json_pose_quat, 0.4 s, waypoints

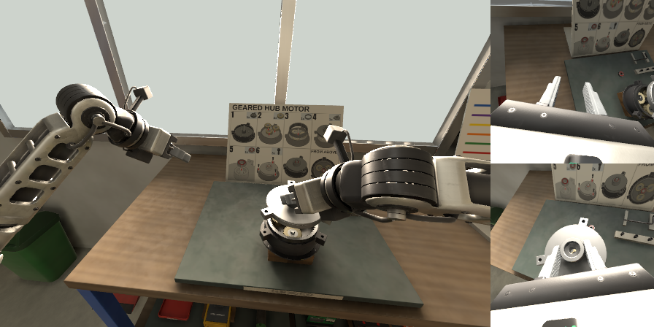R 453 -68 176, 65 33 -68, 45 -89 0, 43. L 536 218 215, 65 -28 -71, -39 -92 0, 44. Base. Camera 130 9 440, 86 8 -51, 10 -100 0
{"right": {"position": [0.453, -0.068, 0.176], "rotation": [0.094, -0.892, -0.214, -0.386], "gripper": 0.043}, "left": {"position": [0.536, 0.218, 0.215], "rotation": [0.076, 0.905, -0.184, 0.376], "gripper": 0.044}, "base": [0.000, 0.000, 0.000]}

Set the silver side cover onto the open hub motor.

{"right": {"position": [0.453, -0.069, 0.172], "rotation": [0.095, -0.892, -0.218, -0.385], "gripper": 0.030}}
